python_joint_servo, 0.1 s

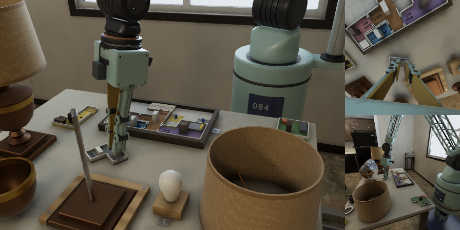R joints 27 33 121 -4 16 -168, 647 -328 48, 15 -10 -98, 58 81 1, 15. Torso joints 18. Camera 1207 38 492, -81 -31 -50, -34 94 -3
arm.servo_j([0.479, 0.580, 2.112, -0.070, 0.272, -2.936])
arm.gripper.move(0.015)
torso.move(0.018)

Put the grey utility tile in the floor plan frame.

arm.servo_j([0.479, 0.575, 2.112, -0.070, 0.277, -2.935])
arm.gripper.move(0.000)
